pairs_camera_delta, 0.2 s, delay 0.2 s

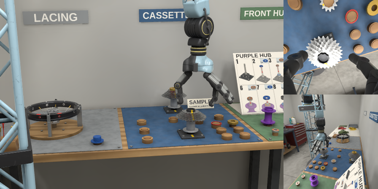R 214 22 1388, 1 97 22, 95 6 -30, 97, tips 0 -67 176, 30 124 157, 0 54 178, -30 124 156. Base. Camera 489, -2 -97 -24

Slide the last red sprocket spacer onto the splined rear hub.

position x=+29 y=+11 z=+26 rotation rx=+0.6 ry=+6.0 rz=+1.3 grip=-30 thumb thumb_x=+0 thumb_y=+14 thumb_z=+0 index index_x=+0 index_y=+0 index_z=+0 middle middle_x=+0 middle_y=-18 middle_z=-16 ring ring_x=+0 ring_y=+0 ring_z=+1 | base forward=+0 left=+0 turn_left=+0.0
